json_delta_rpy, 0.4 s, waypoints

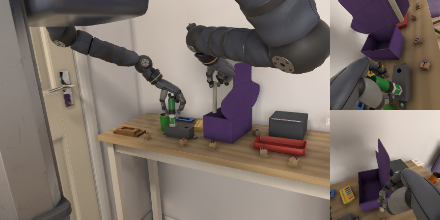R 530 41 233, 27 49 -83, 87 -49 0, 3, tips 15 34 124, 16 60 125, 7 45 63, -10 43 56, -22 42 51. L 524 251 109, 0 0 -100, -71 71 1, 36, tips 16 -21 124, 24 -72 125, 6 -72 125, -10 -41 64, -21 -39 58. Base. Camera -193 -458 389, 66 70 -26, 71 -70 -7

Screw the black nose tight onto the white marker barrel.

{"right": {"position": {"x": -0.1, "y": -0.1, "z": 0.1}, "grip": 0.00, "thumb": {"thumb_x": 0.6, "thumb_y": 6.9, "thumb_z": -2.0}, "index": {"index_x": 1.0, "index_y": -6.6, "index_z": -2.5}, "middle": {"middle_x": 0.0, "middle_y": 0.1, "middle_z": 0.1}, "ring": {"ring_x": -0.1, "ring_y": 0.2, "ring_z": -0.1}, "little": {"little_x": 0.4, "little_y": 0.0, "little_z": -0.1}}, "left": {"position": {"x": -0.3, "y": -0.6, "z": 0.2}, "rotation": {"roll": 0.0, "pitch": 0.0, "yaw": 31.3}, "thumb": {"thumb_x": -0.1, "thumb_y": 0.2, "thumb_z": 0.0}, "index": {"index_x": 0.5, "index_y": 0.1, "index_z": 0.0}, "middle": {"middle_x": 0.0, "middle_y": 0.7, "middle_z": 0.0}, "ring": {"ring_x": 0.0, "ring_y": 0.8, "ring_z": 1.9}, "little": {"little_x": 0.2, "little_y": -0.1, "little_z": 0.8}}, "base": {"forward": -0.2, "left": 0.0, "turn_left": 0.0}}
